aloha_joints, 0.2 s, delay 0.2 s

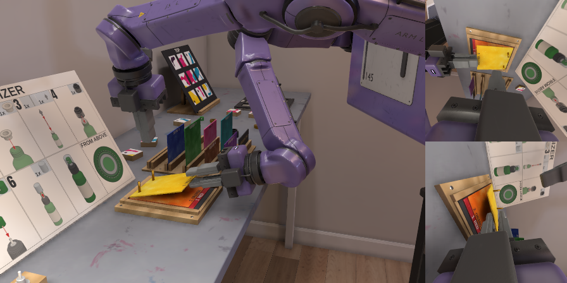R joints 96 -5 46 102 -94 -133 105, 502 -51 922, 87 -41 -27, 24 -11 96, 15. L joints 109 -3 52 47 -6 -88 125, 595 -35 1028, -13 -27 -96, 91 -42 0, 0. Torso joints 793. Base. Camera 553 752 1273, -11 -94 -32, -99 11 -1
[1.899, -0.046, 0.903, 0.829, -0.099, -1.533, 2.182, 0.00, 1.676, -0.086, 0.795, 1.783, -1.635, -2.314, 1.840, 0.16, 0.793, 0.000, 0.000, 0.000]

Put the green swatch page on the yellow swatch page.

[1.901, -0.046, 0.904, 0.829, -0.098, -1.536, 2.183, 0.00, 1.820, 0.271, 0.976, 2.082, -1.669, -2.078, 1.514, 0.26, 0.791, 0.000, 0.000, -0.001]
